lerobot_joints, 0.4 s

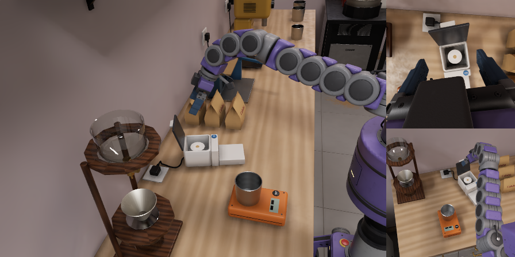R joints -58 23 35 -3 -6 28 -33, 759 48 274, 45 14 -88, 28 -96 -1, 94. Torso joints 181. Base. Camera 400 988 898, 30 -75 -59, -95 -31 -8
{"j1.pos": -57.9, "j2.pos": 22.7, "j3.pos": 35.3, "j4.pos": -2.7, "j5.pos": -5.8, "j6.pos": 27.9, "j7.pos": -32.9, "grip.pos": 99, "t1.pos": 180.7, "forward.pos": 0.0, "left.pos": 0.0, "turn_left.pos": 0.0}

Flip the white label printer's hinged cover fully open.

{"j1.pos": -57.3, "j2.pos": 22.7, "j3.pos": 35.0, "j4.pos": -2.7, "j5.pos": -5.9, "j6.pos": 28.0, "j7.pos": -32.7, "grip.pos": 99, "t1.pos": 180.3, "forward.pos": 0.1, "left.pos": 0.3, "turn_left.pos": 0.0}
